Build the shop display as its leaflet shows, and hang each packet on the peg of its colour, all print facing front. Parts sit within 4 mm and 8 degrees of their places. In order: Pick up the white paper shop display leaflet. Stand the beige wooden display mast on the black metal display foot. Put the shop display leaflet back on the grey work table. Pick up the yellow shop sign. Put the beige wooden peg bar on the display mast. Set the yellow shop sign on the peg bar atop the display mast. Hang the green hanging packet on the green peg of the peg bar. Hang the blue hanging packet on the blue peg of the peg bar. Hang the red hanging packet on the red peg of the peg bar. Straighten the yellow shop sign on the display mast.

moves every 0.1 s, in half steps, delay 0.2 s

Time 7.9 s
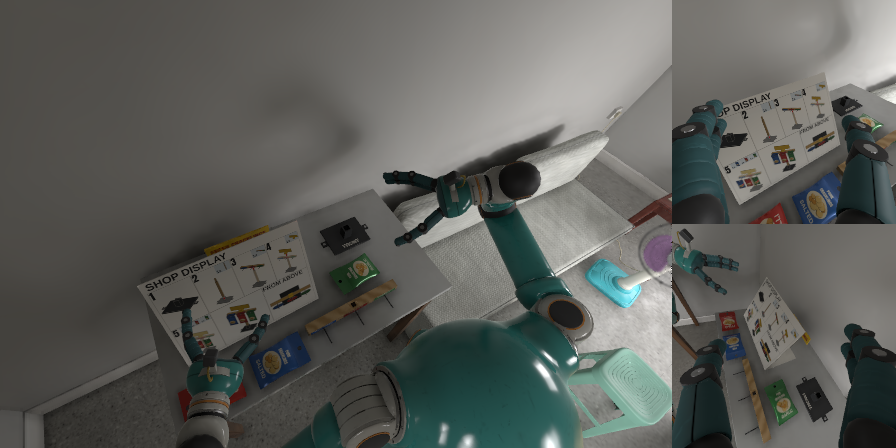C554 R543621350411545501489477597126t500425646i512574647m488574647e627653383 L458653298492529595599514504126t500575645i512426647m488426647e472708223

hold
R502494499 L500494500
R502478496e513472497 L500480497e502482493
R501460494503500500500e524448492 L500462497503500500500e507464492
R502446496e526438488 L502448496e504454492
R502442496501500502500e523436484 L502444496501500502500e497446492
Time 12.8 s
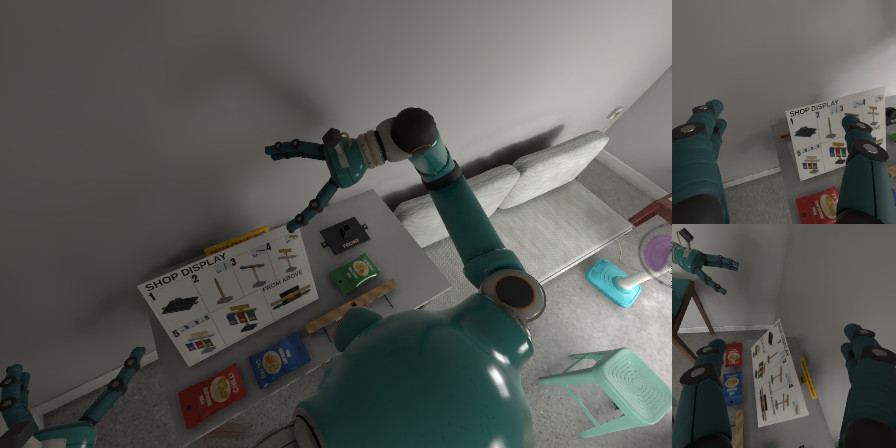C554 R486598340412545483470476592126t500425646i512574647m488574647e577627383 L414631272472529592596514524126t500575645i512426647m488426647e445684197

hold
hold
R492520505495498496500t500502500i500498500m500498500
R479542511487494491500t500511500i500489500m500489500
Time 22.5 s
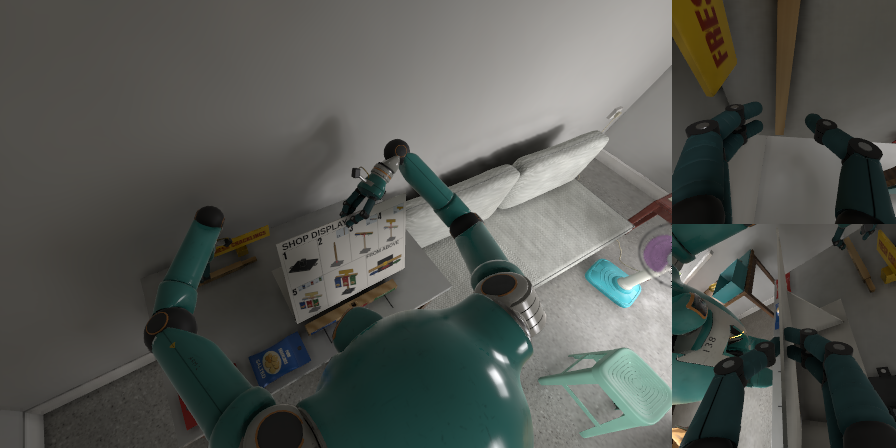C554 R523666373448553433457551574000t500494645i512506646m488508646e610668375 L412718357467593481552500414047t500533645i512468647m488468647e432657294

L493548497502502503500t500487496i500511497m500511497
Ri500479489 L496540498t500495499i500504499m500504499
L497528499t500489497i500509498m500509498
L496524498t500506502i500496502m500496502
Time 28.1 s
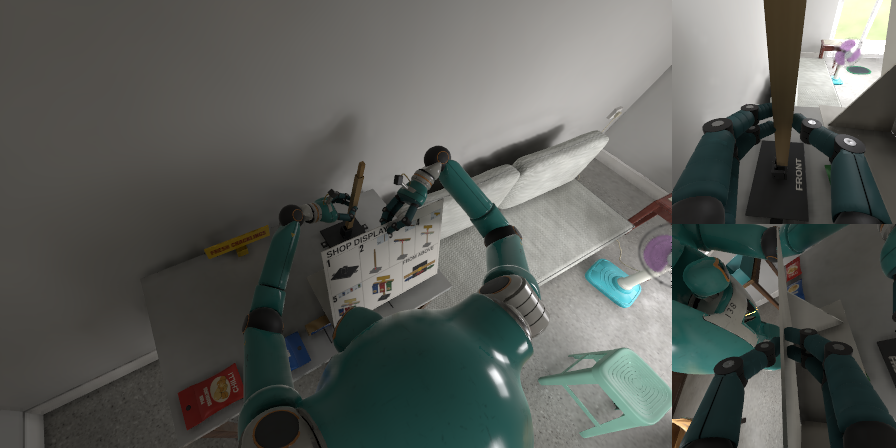C554 R552666369448553433457551574000t500494645i512506646m488508646e634668365 L529691407579534551553504415014t500515644i512484646m488484646e472683304

hold
L500500500
hold
E498500
E482500
E454500
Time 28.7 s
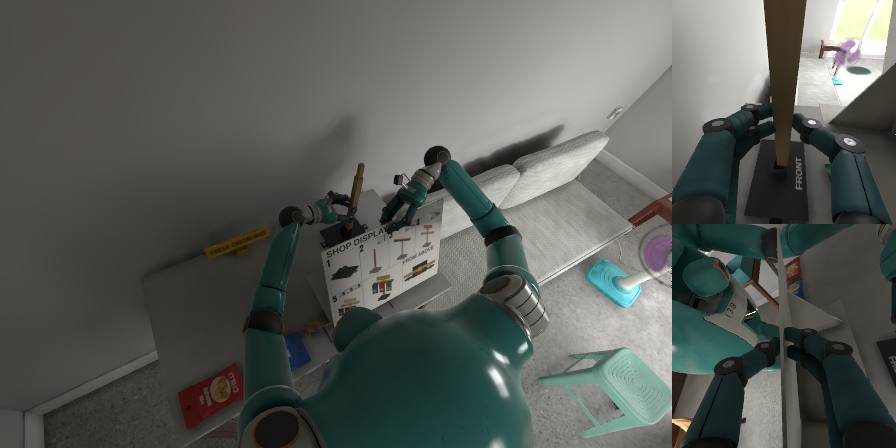C554 R552666369448553433457551574000t500494645i512506646m488508646e634668365 L529691407579534551553503415014t500515644i512484646m488484646e472684304

E420500
Lt500475487i500525488 E391500
E374500
E372500
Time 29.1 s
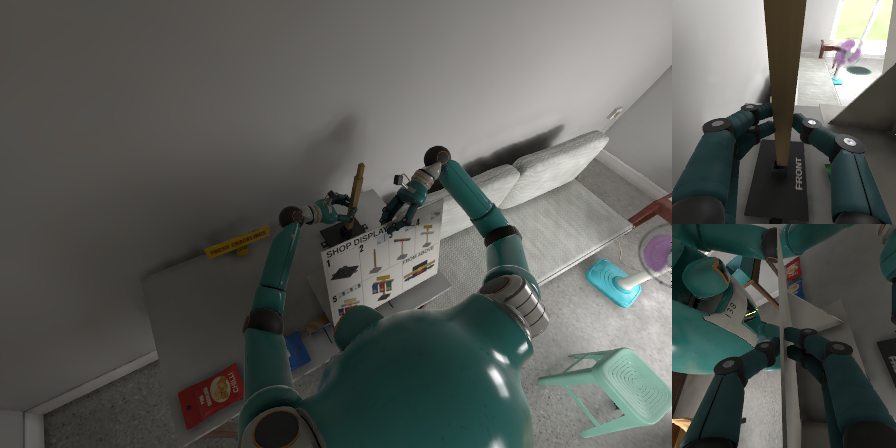C554 R552666369448553433457551574000t500494645i512506646m488508646e634668365 L529691407579534551553503415014t500515644i512484646m488484646e472684304

E387500
E416500
E451500
hold
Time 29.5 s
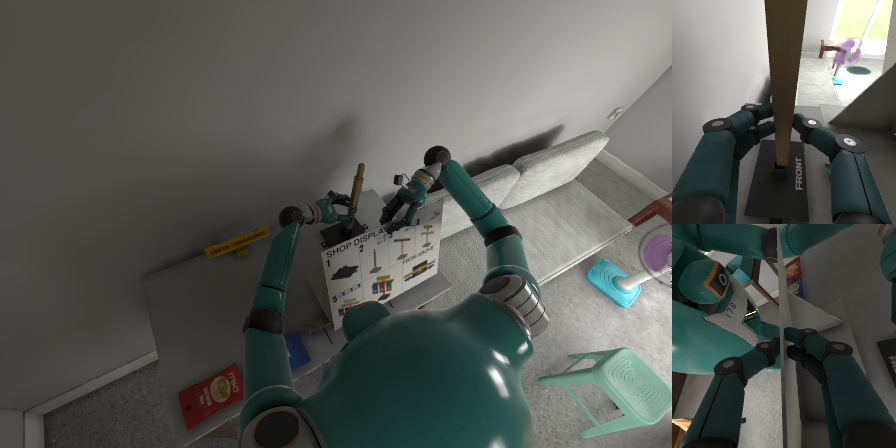C554 R552666369448553433457551574000t500494645i512506646m488508646e634668365 L529691407579534551553503415014t500515644i512485646m488485646e472684304

hold
hold
hold
hold
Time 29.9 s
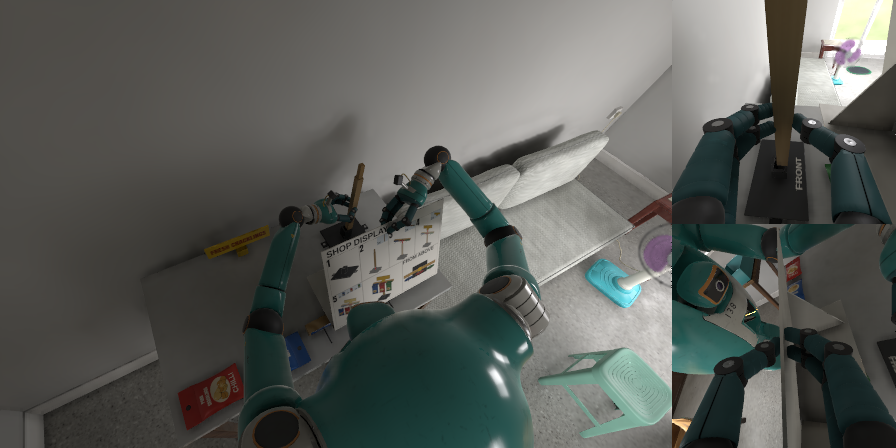C554 R552666369448553433457551574000t500494645i512506646m488508646e634668365 L529691407579534551553503415014t500515644i512485646m488485646e472684304

hold
L495498505500498500500
L493498509498496502500
L495502505
L500506502
L500510500
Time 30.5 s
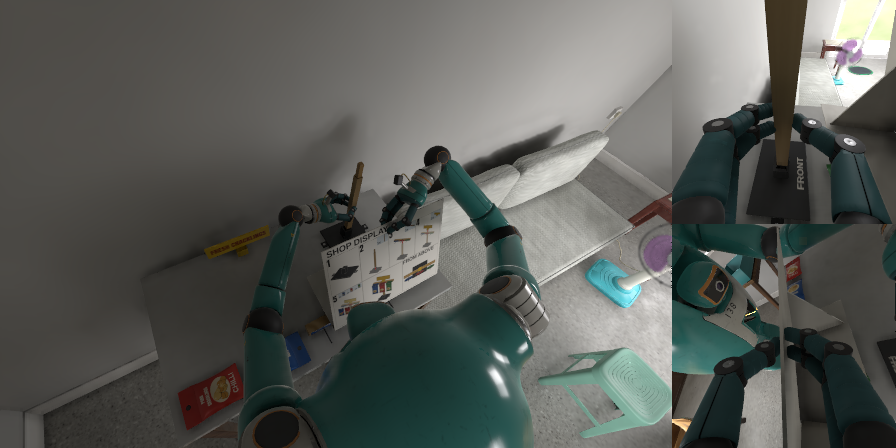C554 R552666369448553433457551574000t500494645i512506646m488508646e634668365 L528691408578535552555503416014t500515644i512485646m488485646e472683305

L500510500
L500512500
L500512500
L500514498
